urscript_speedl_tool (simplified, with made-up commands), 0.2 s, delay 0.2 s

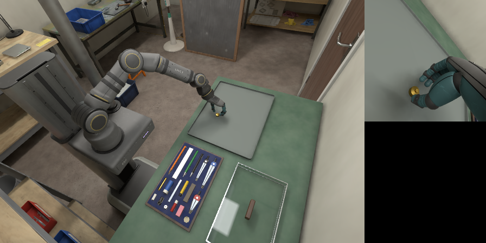R 109 764 645, 0 100 0, 87 0 -49, 28, tips 13 19 105, 18 60 106, 3 60 105. Base. Camera 799, -8 79 61, 99 11 0

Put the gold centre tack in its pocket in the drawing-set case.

speedl(in_tool([0.000, 0.002, 0.044, 0.00, 0.00, 0.00]), a=5)
rq_move(166)
set_thumb([0.000, 0.000, 0.000])
set_index([0.000, 0.000, 0.000])
set_middle([0.000, 0.000, 0.000])
set_base([0.000, 0.000, 0.00])
